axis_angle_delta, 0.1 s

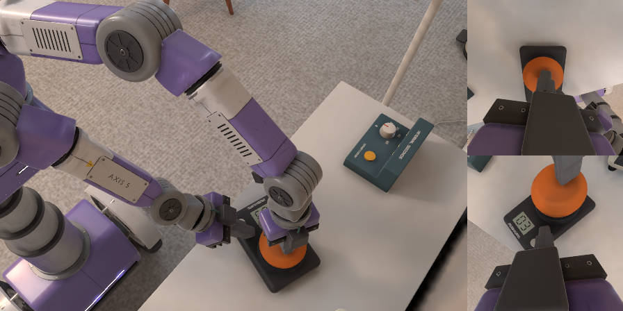R 527 285 52, 52 43 -74, 64 -77 0, 0. L 613 297 107, 12 -7 -99, -50 -87 0, 0. Camera 704 37 908, -32 38 -87, 77 63 -1

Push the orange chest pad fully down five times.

right position: 0.0 0.0 -0.7; rotation: -0.57 0.82 -0.09 0.5
left position: 0.1 0.1 -1.8; gripper: 0.0
